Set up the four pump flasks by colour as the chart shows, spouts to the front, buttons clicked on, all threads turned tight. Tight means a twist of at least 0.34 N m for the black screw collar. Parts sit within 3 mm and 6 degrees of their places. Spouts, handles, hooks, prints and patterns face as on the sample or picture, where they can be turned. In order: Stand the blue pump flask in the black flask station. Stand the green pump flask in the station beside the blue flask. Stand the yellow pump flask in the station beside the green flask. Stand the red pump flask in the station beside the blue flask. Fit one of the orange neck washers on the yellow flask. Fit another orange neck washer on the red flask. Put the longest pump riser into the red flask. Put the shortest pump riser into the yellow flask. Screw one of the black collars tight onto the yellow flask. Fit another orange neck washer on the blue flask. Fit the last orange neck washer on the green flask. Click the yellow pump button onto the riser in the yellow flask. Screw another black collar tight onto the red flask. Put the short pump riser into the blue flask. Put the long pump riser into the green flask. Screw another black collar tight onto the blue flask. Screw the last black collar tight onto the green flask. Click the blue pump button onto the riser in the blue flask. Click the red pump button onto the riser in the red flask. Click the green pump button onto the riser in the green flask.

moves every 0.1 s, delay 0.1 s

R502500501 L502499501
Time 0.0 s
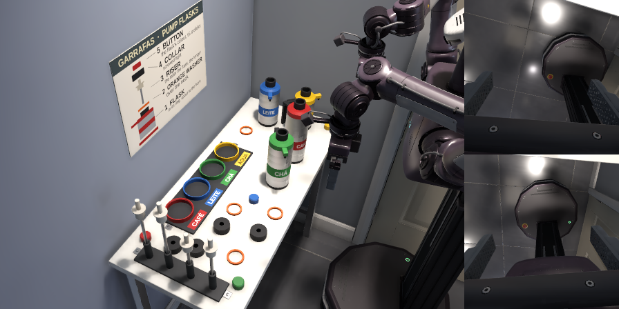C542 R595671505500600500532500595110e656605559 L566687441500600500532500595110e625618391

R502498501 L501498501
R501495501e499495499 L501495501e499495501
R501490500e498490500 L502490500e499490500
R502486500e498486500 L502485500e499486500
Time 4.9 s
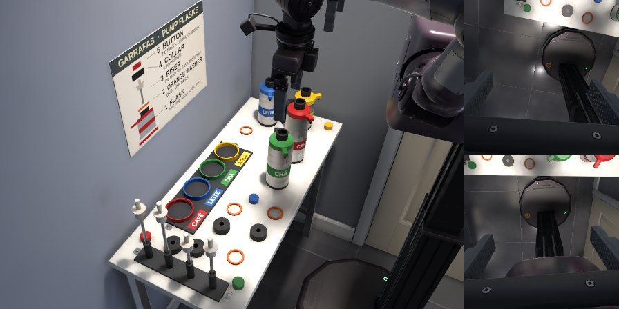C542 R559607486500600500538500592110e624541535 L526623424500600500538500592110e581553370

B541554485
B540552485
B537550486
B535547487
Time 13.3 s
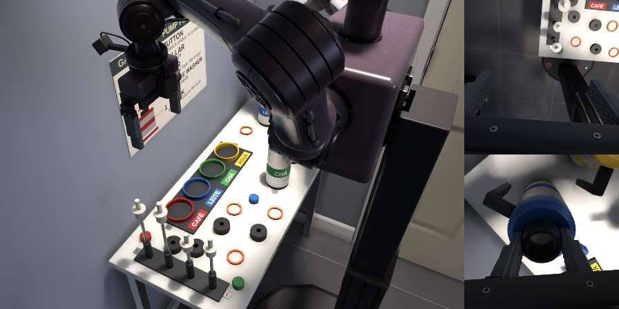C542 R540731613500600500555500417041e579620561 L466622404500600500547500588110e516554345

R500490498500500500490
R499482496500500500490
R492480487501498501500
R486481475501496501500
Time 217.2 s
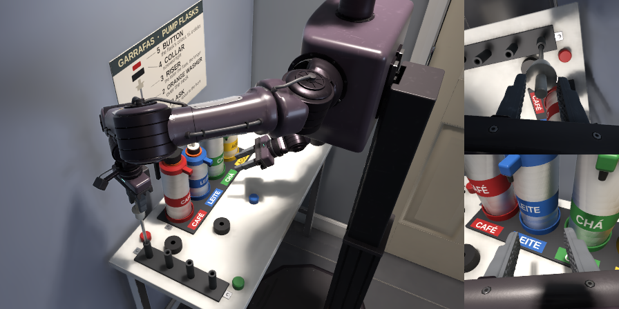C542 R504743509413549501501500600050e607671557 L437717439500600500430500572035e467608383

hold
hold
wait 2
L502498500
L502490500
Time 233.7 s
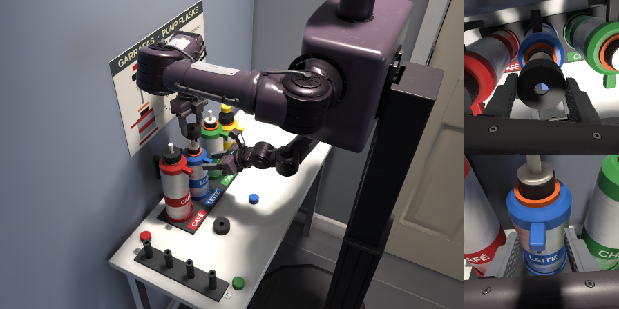C542 R481735502422548540545500589050e591689522 L470707508500600500568500573053e465612440

hold
hold
L500508500500499500500
L499518500500498500500
L500523500500498500500
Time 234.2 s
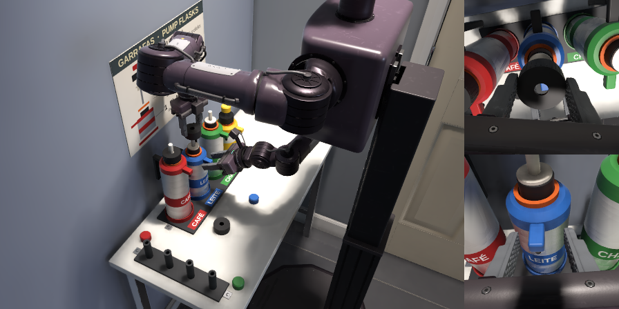C542 R481735502422548540545500589050e591689522 L470708508500600500568500574053e465612440

R501499500499500500460 L501524500500498501500
R501499500499500500460 L501520499
R502500500500500500460 L501514499
L501511499e502504504
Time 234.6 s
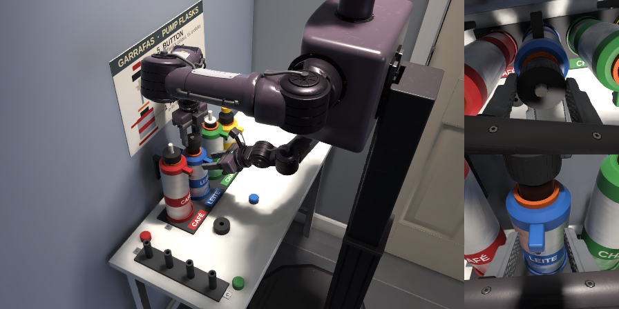C542 R481735502422549539545500589050e592689522 L469719509500600500566500576053e466618442

R501499499500500500461 L501510499
L501506500
R501499501500500501500
hold
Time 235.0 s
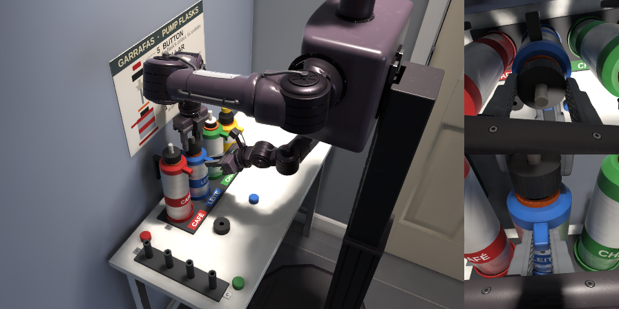C542 R481735502422549539545500589017e592688522 L469722509500600500566500575053e467620443

hold
L500502499
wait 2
L500502499500507500500
L500502499500516500500
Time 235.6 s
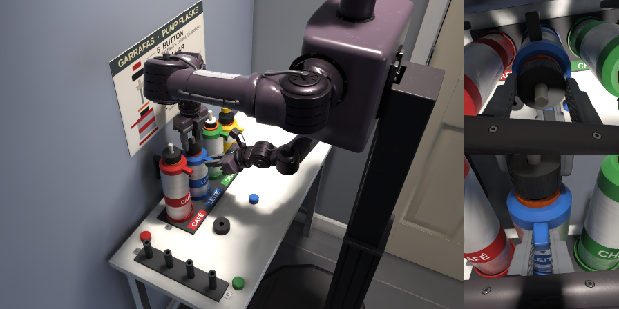C542 R481735502422549539544500590017e592688523 L469722509500600500566500575053e467620443

L501502499500526500500
L501502499500535500500e502489506
L501502499500544500500
R501499500 L501502499500549500500
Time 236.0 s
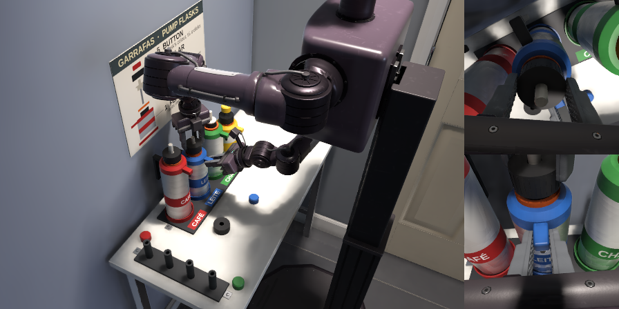C542 R481735502422549539544500590017e592688523 L470722509500600500589500546053e467617444

L501502499500551500500
L501502499500552500500e505486509
L501502499499552500500
L501502498499552500500e504493507
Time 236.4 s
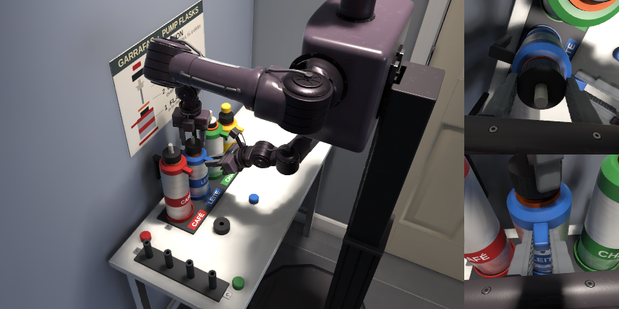C542 R481735502422549539544500590017e592689523 L470722509500600501596500473053e468611447

L501502498500552500500e500502500
L501502498500552500500
L500502498500552500500e501501502
L500502498499552501500e499504500
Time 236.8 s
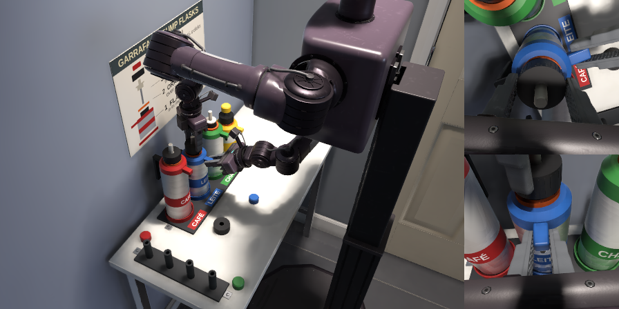C542 R481735502422549539544500590017e592689523 L470723509500600501549500413053e469608448

L500502498499552501500e500505501
L500502498500552500500e500501500
L499502498500552501500e500501500
L499502498500552501500e501503502
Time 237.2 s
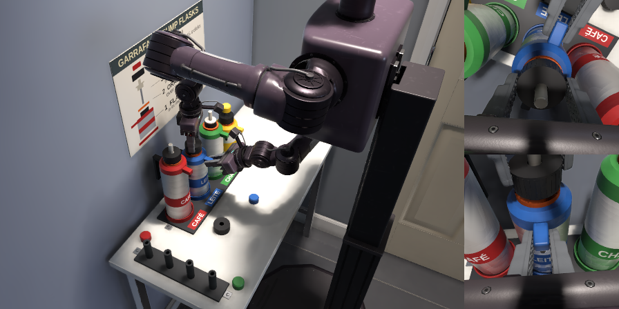C542 R481735502422549539545500590017e592689523 L470723508500600500483500402053e469608448

L499502498500551501500e501503502
L499502499500552501500e501500502
L499502499500552501500e501500502
L499502499500552501500e500503501
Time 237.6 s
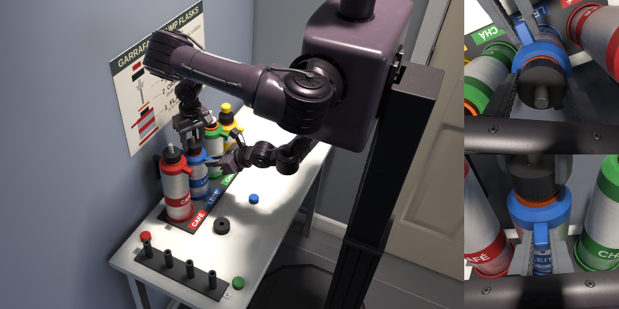C542 R481735502422549539545500590017e592689522 L470723508501600500413501450053e469608448

L499502499500552501500e500503501
L499502499500552501500e501502502
L499502500500552501500e501503502
L499502500500552501500e499504499
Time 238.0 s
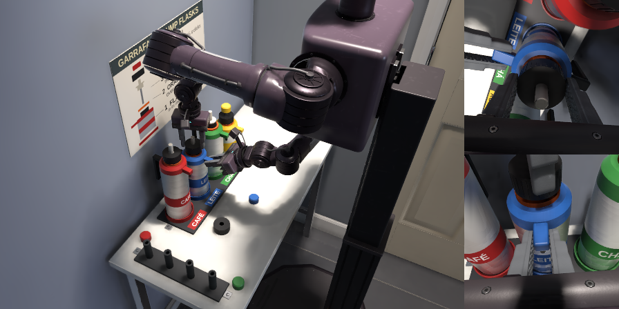C542 R481735502422549539544500590017e592688522 L470723508500600500403500526053e469608448

L499502500501552501500e500503500
L500502500501552500500e501501502
L500502500500552500500
L500502500501551500500
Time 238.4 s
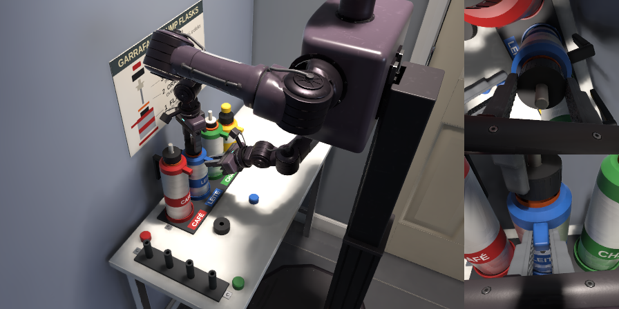C542 R481735502422549539544500590017e592688523 L469723508500600500450500587053e469608448

L500502500501544500500
L500502500500534500513
L500502500501519500500
L500502499501507500500
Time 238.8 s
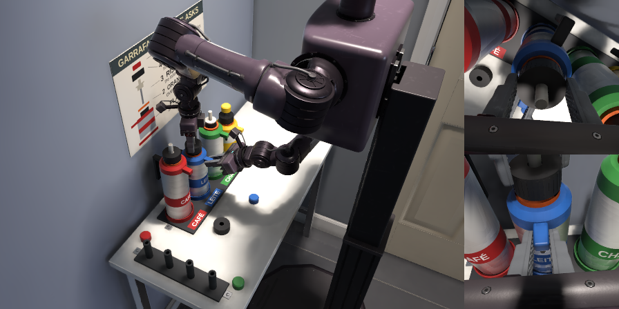C542 R481735502422549539544500590017e592688522 L469723508500600500508500600053e472603452

hold
L501500500
hold
L502498499500498501500
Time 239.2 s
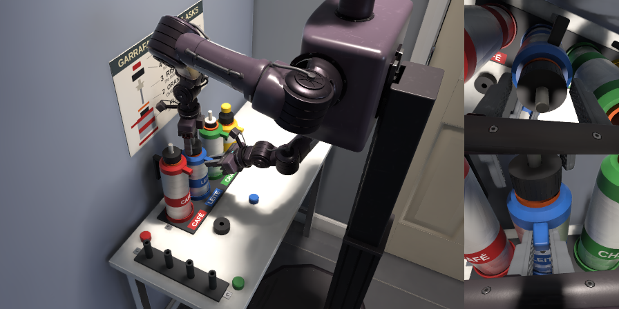C542 R481735502422549539545500590017e592688522 L469724508500600500519500598066e472603452

L502499499500492500500
L502499499500485500500
L501500499500475500500
L501500499500465500500
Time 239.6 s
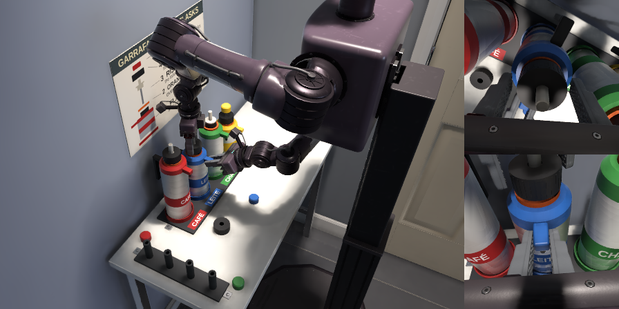C542 R481735502422549539544500590017e592688523 L469724508500600500507500600066e471604451

L501499499500456500500
L501499498500450500500
L502500498500448500500
L502500499500448501500
